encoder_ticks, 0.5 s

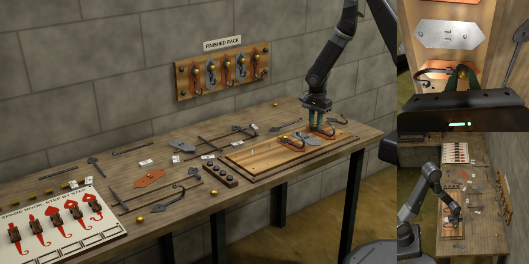R joints -21 47 106 0 27 112, 456 85 843, 0 0 -100, 100 -1 0, 24. Torso joints 501. Base. Camera -402 1426 1572, 69 -58 -43, -66 -75 -5
1807,2584,3254,2052,2354,3318,24,501,0,0,2048

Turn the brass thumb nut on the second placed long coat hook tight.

1808,2583,3255,2051,2351,3480,16,501,0,0,2048
